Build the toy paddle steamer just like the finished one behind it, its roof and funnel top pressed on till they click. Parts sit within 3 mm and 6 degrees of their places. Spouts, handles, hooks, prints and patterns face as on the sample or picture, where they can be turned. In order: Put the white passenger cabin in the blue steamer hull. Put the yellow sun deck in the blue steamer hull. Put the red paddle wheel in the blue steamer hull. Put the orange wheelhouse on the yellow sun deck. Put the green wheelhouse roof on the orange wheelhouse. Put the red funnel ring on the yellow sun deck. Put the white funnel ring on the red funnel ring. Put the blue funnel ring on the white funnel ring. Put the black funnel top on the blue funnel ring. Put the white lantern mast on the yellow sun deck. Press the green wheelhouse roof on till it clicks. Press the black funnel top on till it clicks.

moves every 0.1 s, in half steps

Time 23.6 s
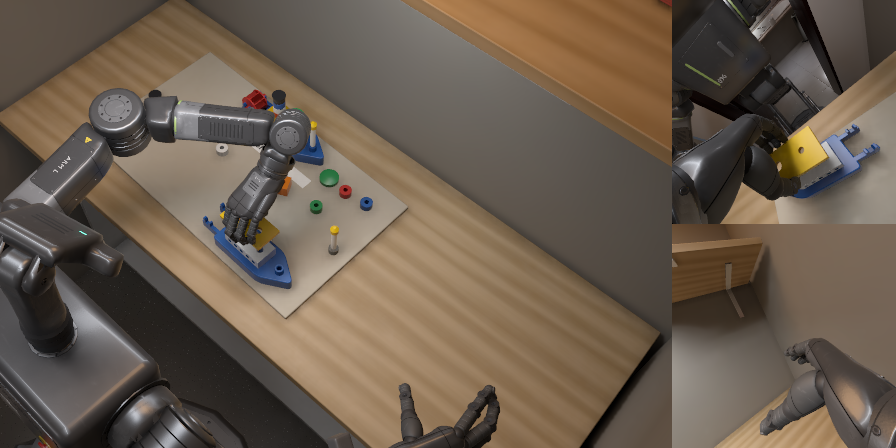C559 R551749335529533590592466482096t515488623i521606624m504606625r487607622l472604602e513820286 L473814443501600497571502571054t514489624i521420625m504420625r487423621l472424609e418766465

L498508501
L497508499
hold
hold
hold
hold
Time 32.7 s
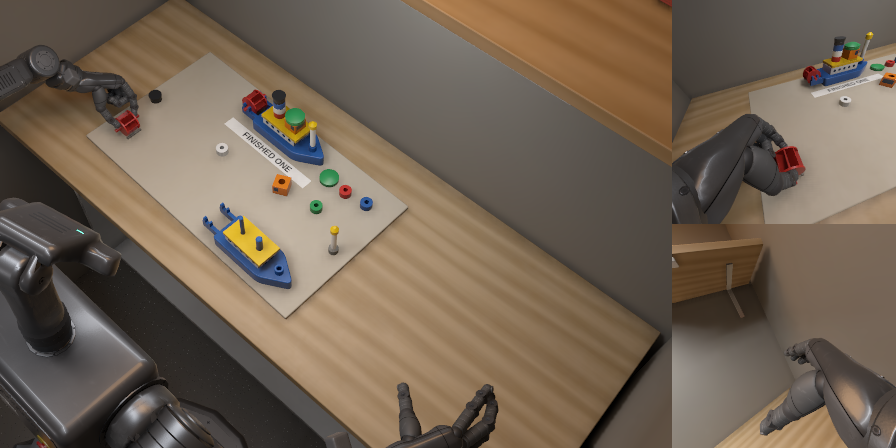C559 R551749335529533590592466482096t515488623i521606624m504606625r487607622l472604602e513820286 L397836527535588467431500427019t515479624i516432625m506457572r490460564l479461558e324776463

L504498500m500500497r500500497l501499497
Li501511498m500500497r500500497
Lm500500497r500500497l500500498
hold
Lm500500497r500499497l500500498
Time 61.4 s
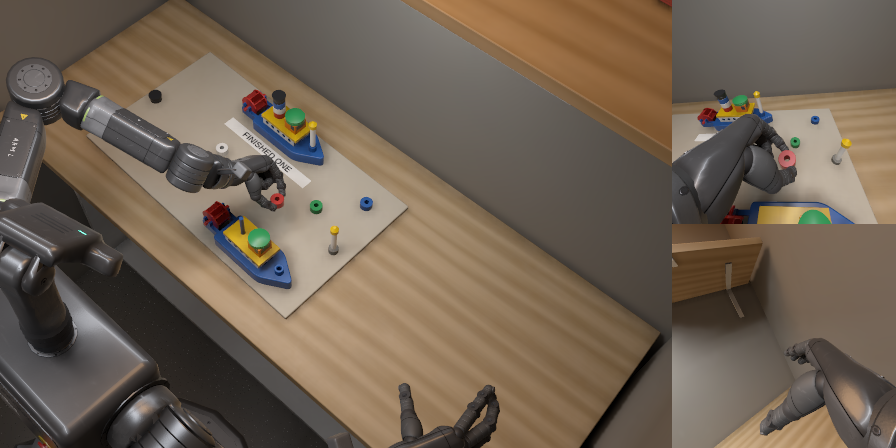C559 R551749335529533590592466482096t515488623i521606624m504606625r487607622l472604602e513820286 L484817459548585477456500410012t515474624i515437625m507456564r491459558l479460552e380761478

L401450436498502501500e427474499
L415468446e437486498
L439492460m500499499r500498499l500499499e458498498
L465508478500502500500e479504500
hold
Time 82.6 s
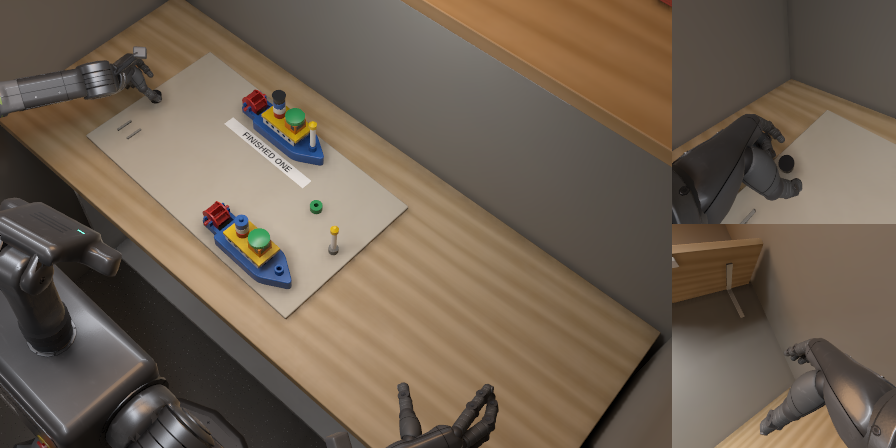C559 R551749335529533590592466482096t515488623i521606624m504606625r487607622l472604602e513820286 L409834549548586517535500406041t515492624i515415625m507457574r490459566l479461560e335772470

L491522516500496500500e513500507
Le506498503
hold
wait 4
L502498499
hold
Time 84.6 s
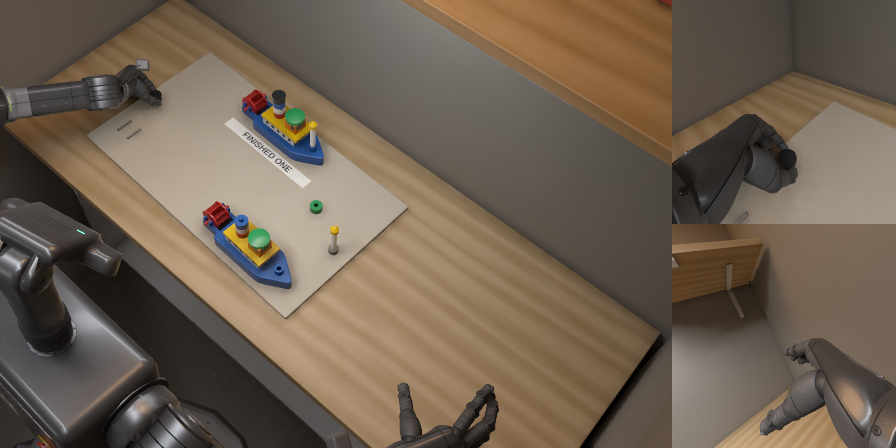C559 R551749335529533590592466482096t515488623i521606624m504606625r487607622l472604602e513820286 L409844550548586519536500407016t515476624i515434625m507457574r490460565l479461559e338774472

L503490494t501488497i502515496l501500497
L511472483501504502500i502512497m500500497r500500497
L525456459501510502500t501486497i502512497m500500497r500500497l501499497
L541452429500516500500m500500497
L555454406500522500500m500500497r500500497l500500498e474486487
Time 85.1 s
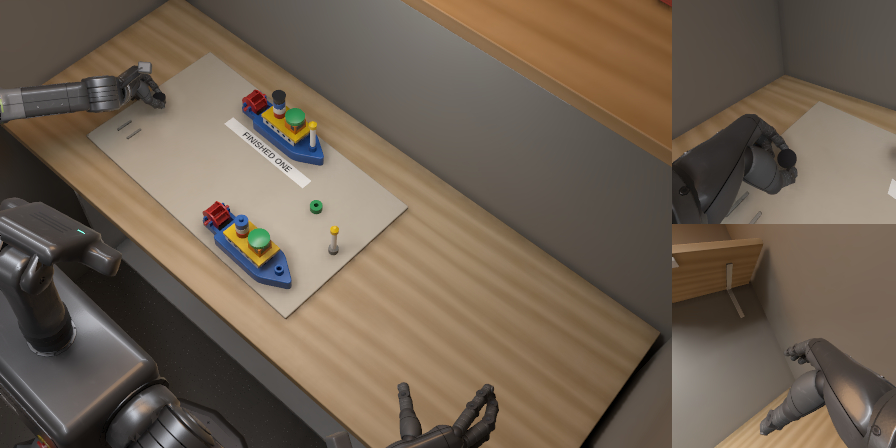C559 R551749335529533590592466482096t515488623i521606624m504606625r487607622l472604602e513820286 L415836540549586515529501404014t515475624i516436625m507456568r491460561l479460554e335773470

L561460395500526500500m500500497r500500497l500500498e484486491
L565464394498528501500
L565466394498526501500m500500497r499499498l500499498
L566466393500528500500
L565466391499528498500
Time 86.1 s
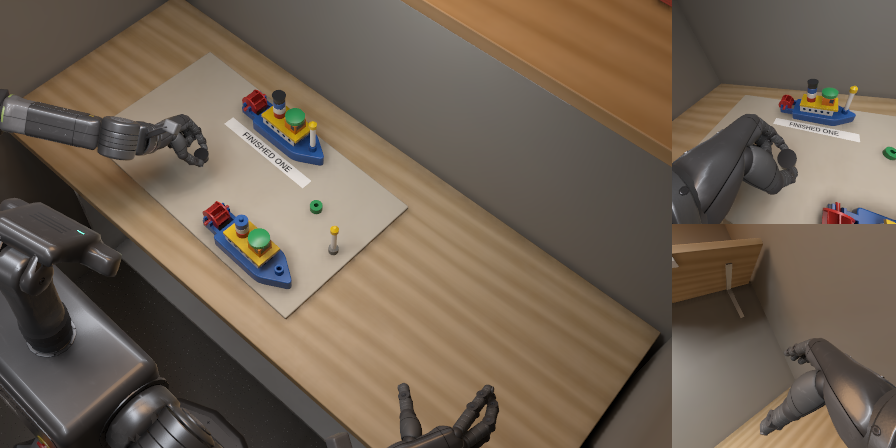C559 R551749335529533590592466482096t515488623i521606624m504606625r487607622l472604602e513820286 L447819486550586493485500401015t516475624i515436625m507455563r490458556l478459551e340767472

L565466394499528498500
L565466394500528500500
L564466392500526500500
L565468394500526500500e581466515
L563474399500526500500e585464510
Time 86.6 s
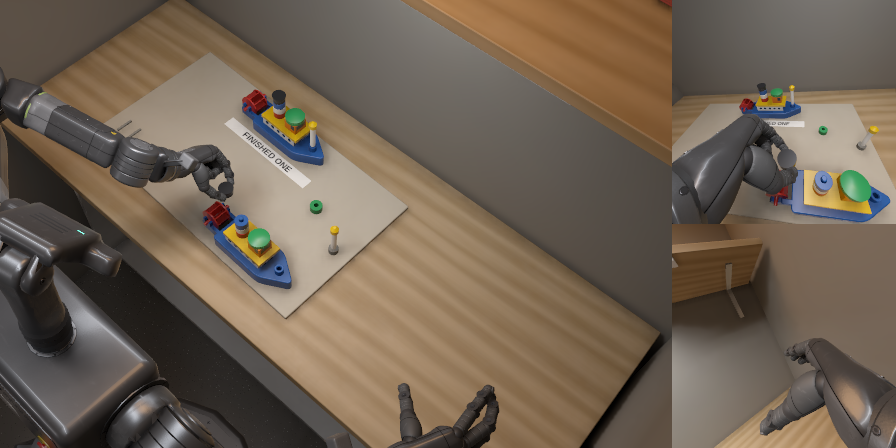C559 R551749335529533590592466482096t515488623i521606624m504606625r487607622l472604602e513820286 L462811460547586482463501407015t516475624i515436625m507455562r490458556l478459551e356760476

L551488415498522501500e575476507
L533508443497514499500e555498504
L516516471499508498500e530508504
Le510504501
L500504500
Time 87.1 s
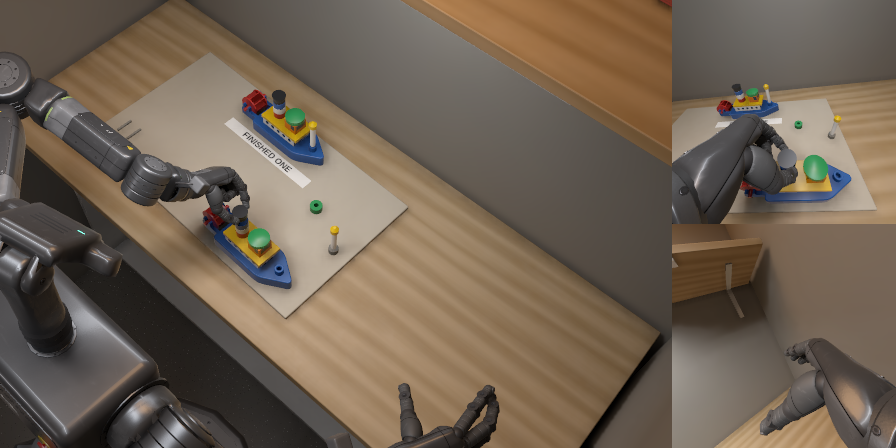C559 R551749335529533590592466482096t515488623i521606624m504606625r487607622l472604602e513820286 L469812449546586477455501411015t516475624i515436625m507455562r490458556l478459551e368757477

hold
hold
L498498501
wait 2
L497500504498500501500
L497504504
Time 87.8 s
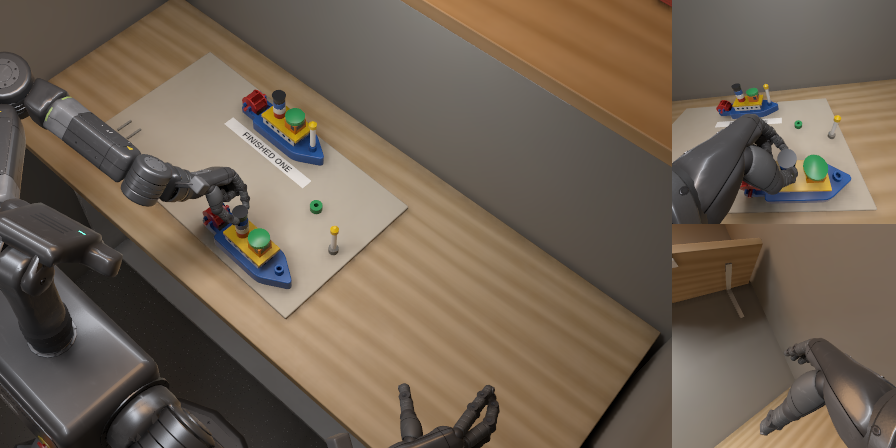C559 R551749335529533590592466482096t515488623i521606624m504606625r487607622l472604602e513820286 L469812449546586477454501411015t516475624i515436625m507455562r490458556l478459551e368757477

L496508502
L498514501
L498516501
L498512501
hold
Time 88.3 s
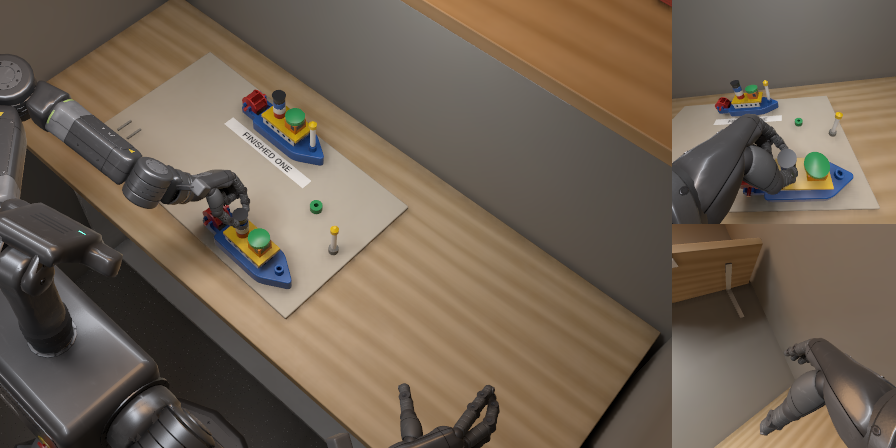C559 R551749335529533590592466482096t515488623i521606624m504606625r487607622l472604602e513820286 L468815449545586477454500411015t516475624i515436625m507455562r490458556l478459551e368759478

L498502501t500487497
hold
hold
Lt500493499i501506499
L498504501t501500500i500500501
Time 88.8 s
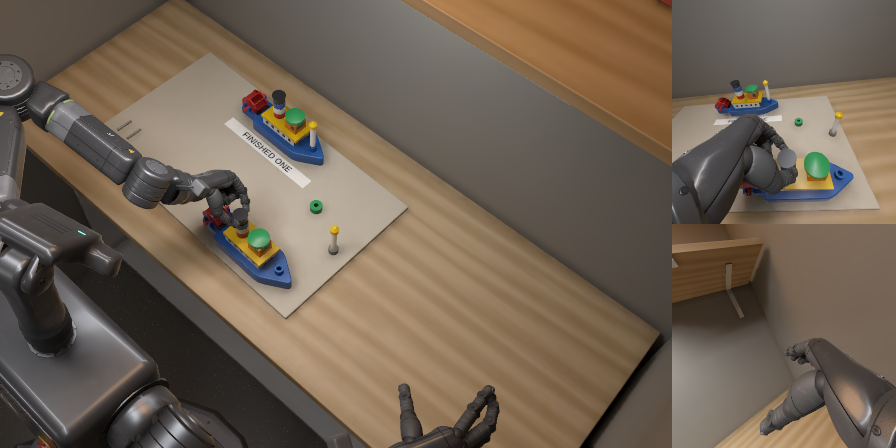C559 R551749335529533590592466482096t515488623i521606624m504606625r487607622l472604602e513820286 L468815449545586477454500411015t516475624i515436625m507455562r490458556l478459551e368759478

L498502501t500501500i500499500
Lt500502500i500500499
L498494501t500502500i500499499
L500490500t500503500i500498500
L504474500t500508500i500489500m500501504r500500503l500500502
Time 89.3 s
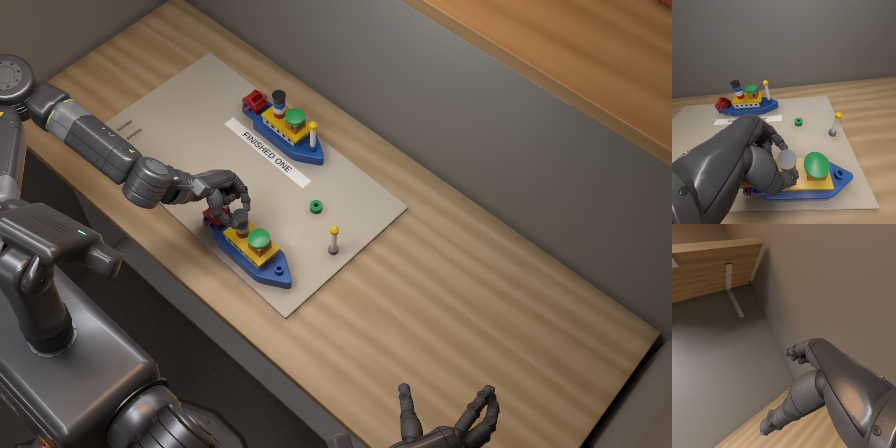C559 R551749335529533590592466482096t515488623i521606624m504606625r487607622l472604602e513820286 L469815449545586477454500411020t516479624i515432625m507455563r490458556l478459551e368759478

L516460500500502500500t499509500i500488500m500501506r500501504l500501503
L548460501500504500500t499506500m499500507r500503504l501502506
L582470500500508500500m499500506r500501505e571472493
L607488500500510500500m500500505l500500503
L616504500500510500500m500500504r500500504l500500502
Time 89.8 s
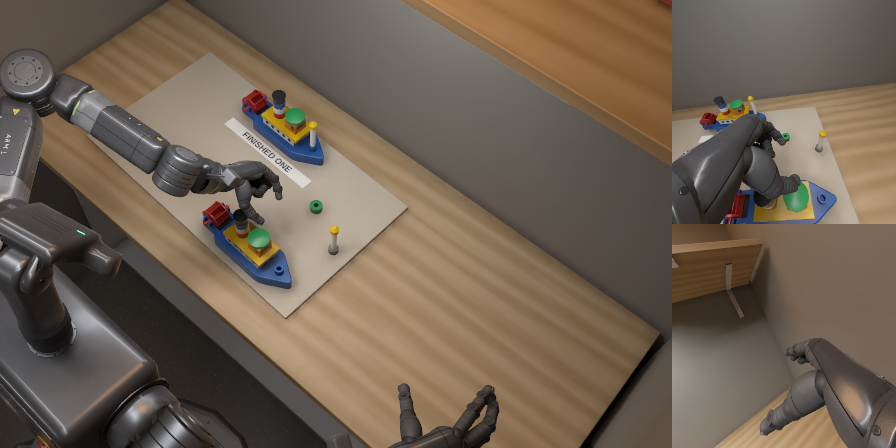C559 R551749335529533590592466482096t515488623i521606624m504606625r487607622l472604602e513820286 L486808449543586474450500414033t515486624i515421625m506456572r490459563l479460557e380754476

L617518497500510500500r500500502l500500502
L615522498500510500500t500499500m500500501r500500502e602512478
L609526499502510499500
L596532500502510499500
L566534500
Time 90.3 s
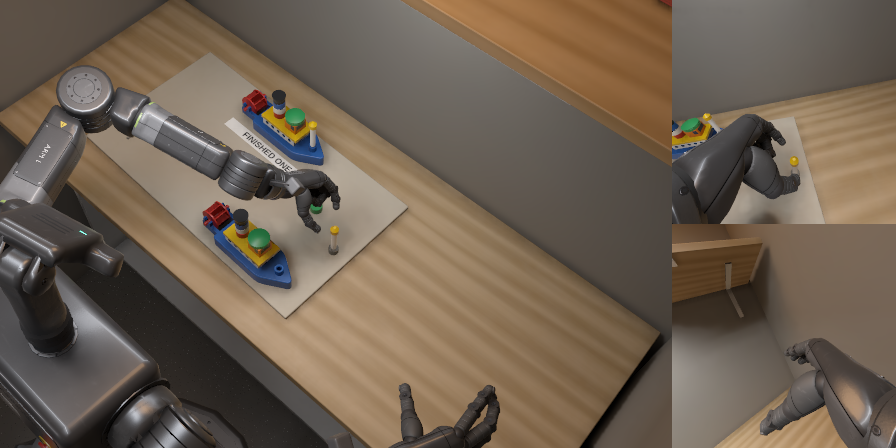C559 R551749335529533590592466482096t515488623i521606624m504606625r487607622l472604602e513820286 L512815448540587471442499418032t515486624i515421625m506456574r490459566l479460559e404758471

L535532501
L513520502
hold
hold
L497500499500502500500
hold
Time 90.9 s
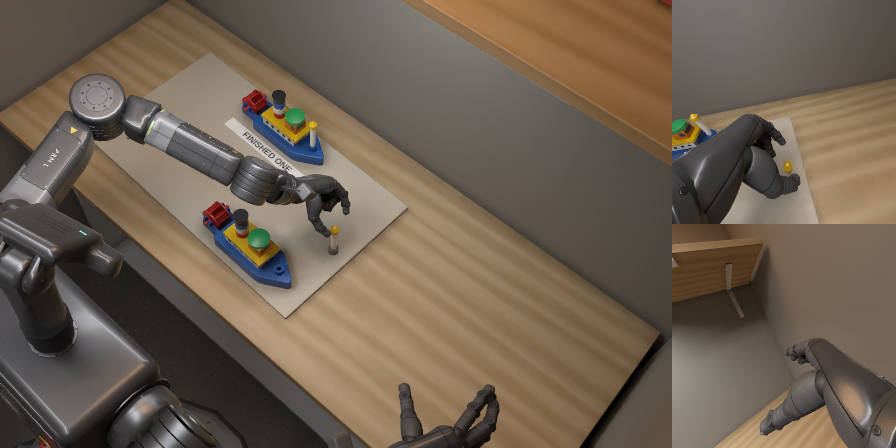C559 R551749335529533590592466482096t515488623i521606624m504606625r487607622l472604602e513820286 L516818448541587471442500419032t515486624i515421625m506456574r490459566l479460559e409761470

hold
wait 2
L496498500
L494498501
hold
hold
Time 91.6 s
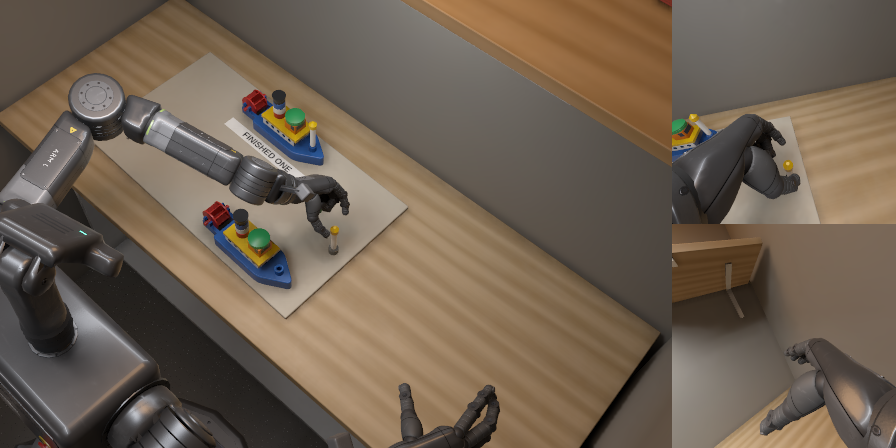C559 R551749335529533590592466482096t515488623i521606624m504606625r487607622l472604602e513820286 L515819448540587471441500419032t515486624i515421625m506456574r490459566l479460559e408762470

hold
L498512501500498500500t500497500i500503500
L496528502t500492500i500508500e506512499
L496538500t500488500i500512500e504516500
L498532501t500489500i500512500
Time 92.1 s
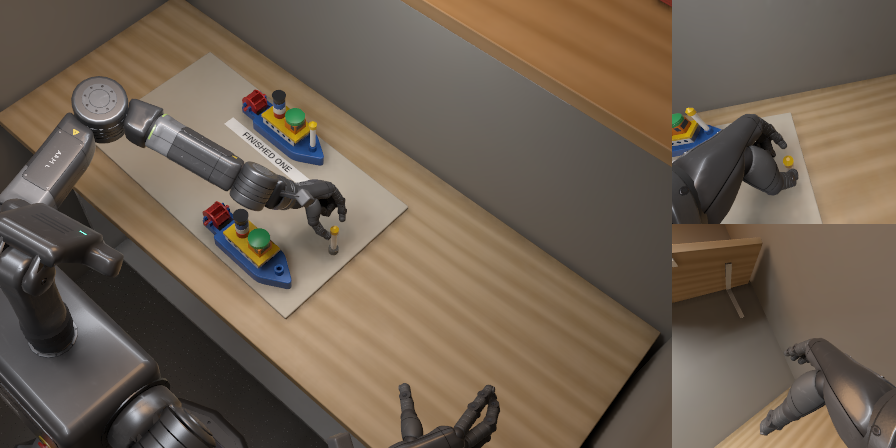C559 R551749335529533590592466482096t515488623i521606624m504606625r487607622l472604602e513820286 L515824448541587471442500418018t515477624i515430625m506456574r490459566l479460559e409763470

L497520499t500490500i501512500
Lt500491500i501511500
L498498501t500492500i500505500
Lt500501500i500501500
Lt500498499i501505498m500500499
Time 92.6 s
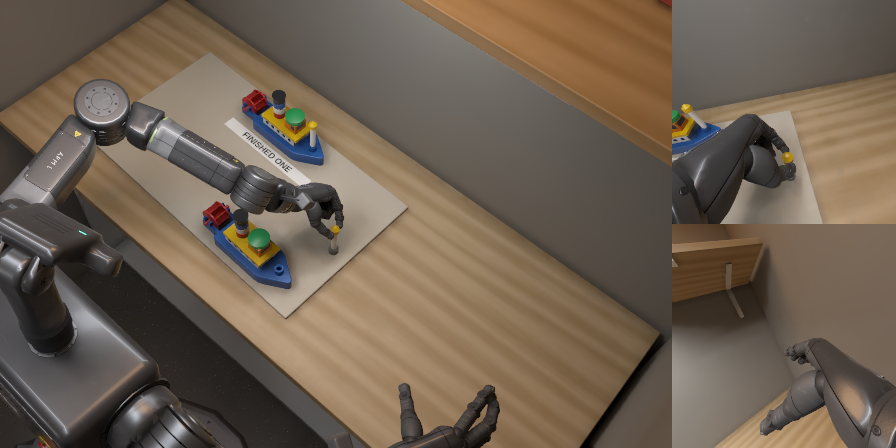C559 R551749335529533590592466482096t515488623i521606624m504606625r487607622l472604602e513820286 L515826448541587471442500418006t515469625i515438626m506456574r490459566l479460559e409765470

L497488499t501494497i502510496m500500497r500500497l500500498
L497472499t501490496i502511496l501500497
L491456496t501489497i501509497m500500497r500500497
L477450488m500500497r500500497l501499498
L451448472500502500500m500500497l500500498e466466509
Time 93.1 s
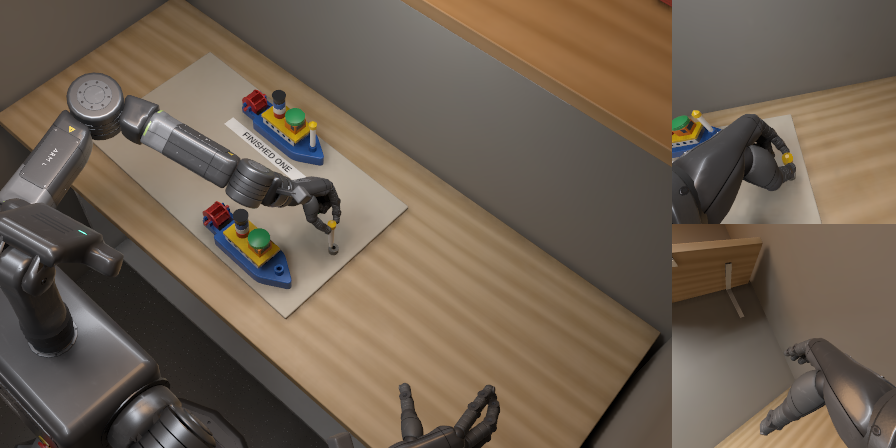C559 R551749335529533590592466482096t515488623i521606624m504606625r487607622l472604602e513820286 L513818447541587471442500418006t515469624i516441625m506456569r490459561l479460556e407762470

L422450454499506498500i502510497m500500497r500500497l500500498e447462516
L401456440499508498500e434464518
L391468435498508501500m500500497r500499497l500499498e435472515
L407482444498506501500e449480512
L432506460498506501500m500500497l500499498
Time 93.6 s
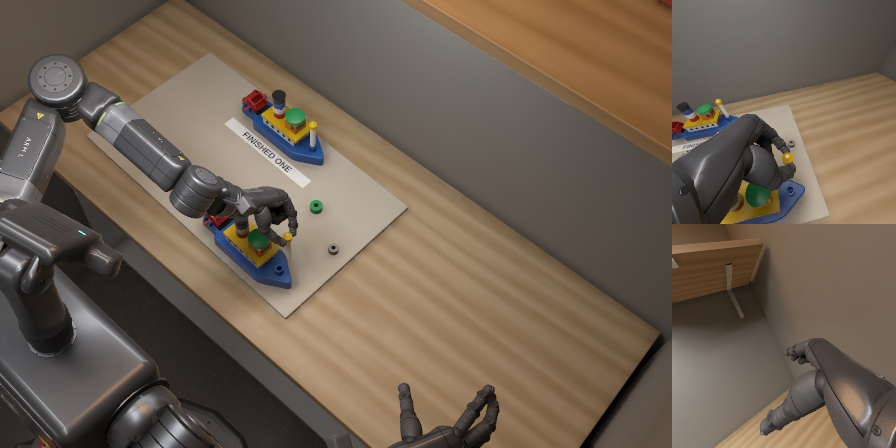C559 R551749335529533590592466482096t515488623i521606624m504606625r487607622l472604602e513820286 L490810433540586468438500422006t515469624i516441625m507456565r490459558l479459553e393754474

L462518477m500500497r499499498l500499498
hold
L496504497
L498500501
hold
hold
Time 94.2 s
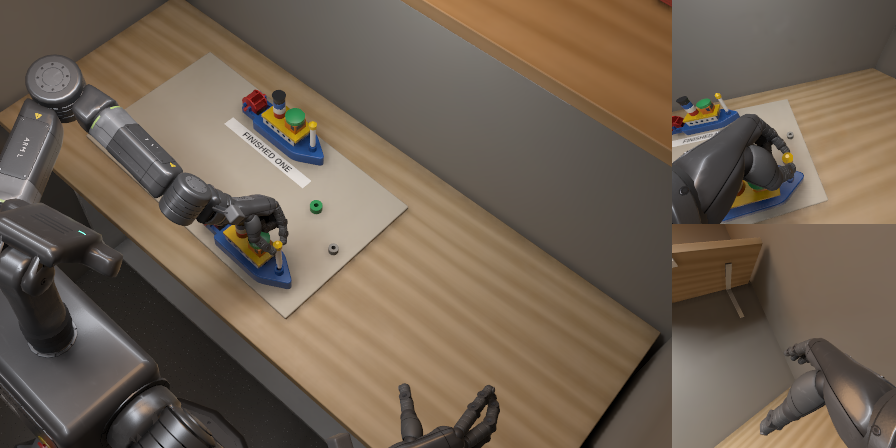C559 R551749335529533590592466482096t515488623i521606624m504606625r487607622l472604602e513820286 L487813431539586468437499422006t515469624i516441625m507456563r490458556l478458551e391756475

L498500501499500503500
L499504503
L499506503
L498510501501500502500
L498510501
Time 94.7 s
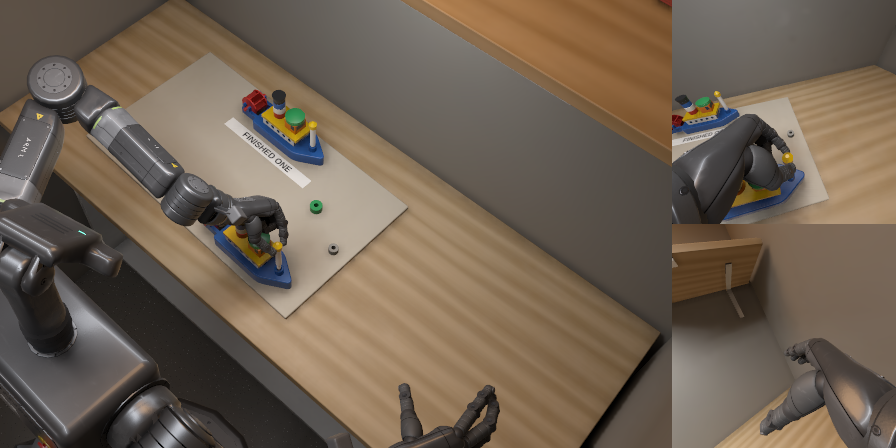C559 R551749335529533590592466482096t515488623i521606624m504606625r487607622l472604602e513820286 L487814431538587467437498422006t515469624i516441625m507456563r490458556l478458551e392756475

L498510501
L498508501
L498508501
L497510499t502489497i501509497m500499500r500499500
L498510501
